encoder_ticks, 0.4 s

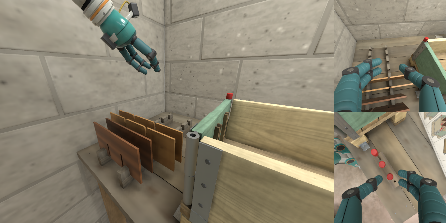R joints 36 116 -60 105 -46 46 -160, 332 -508 922, 21 28 -94, 81 -58 1, 33, tips 0 -25 145, 12 25 147, -12 25 147. L joints 101 103 -91 134 -115 43 -36, 477 287 1082, 71 -19 -68, -27 -96 -1, 38, tips 0 28 145, 12 -27 146, -12 -27 146. Torso joints 482. Base. Head 31 21. Camera 188 49 1077, 80 49 -35, 52 -85 0
2454,3373,1363,3241,1523,2568,225,33,0,-25,145,12,25,147,-12,25,147,3200,3216,1017,3567,744,2538,1634,38,0,28,145,12,-27,146,-12,-27,146,482,0,0,2048,2406,2282

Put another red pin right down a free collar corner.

2449,3365,1360,3241,1516,2556,227,27,0,-21,146,12,20,147,-12,20,147,3200,3215,1017,3567,744,2539,1635,37,0,27,145,12,-27,146,-12,-27,146,482,0,0,2048,2406,2282
